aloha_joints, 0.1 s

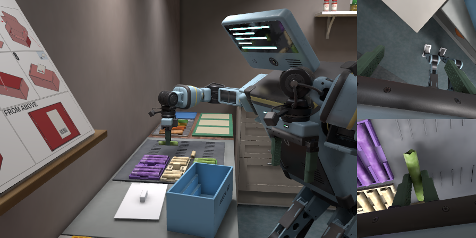R joints 88 87 -57 110 88 -92 52, 413 -494 74, 0 -1 -100, -49 -87 1, 19. L joints 138 73 -81 119 108 -109 50, 401 358 230, 0 0 -100, 0 -100 0, 110. Torso joints 355. Base. Camera 940 996 519, -35 -91 -21, -93 36 0
[2.411, 1.266, -1.418, 2.081, 1.879, -1.900, 0.873, 1.00, 1.540, 1.517, -0.993, 1.923, 1.537, -1.597, 0.907, 0.18, 0.355, 0.000, 0.000, 0.000]

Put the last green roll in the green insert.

[2.397, 1.266, -1.398, 2.080, 1.878, -1.906, 0.875, 1.00, 1.710, 1.442, -1.149, 2.058, 1.536, -1.618, 1.114, 0.18, 0.354, 0.000, 0.000, 0.000]
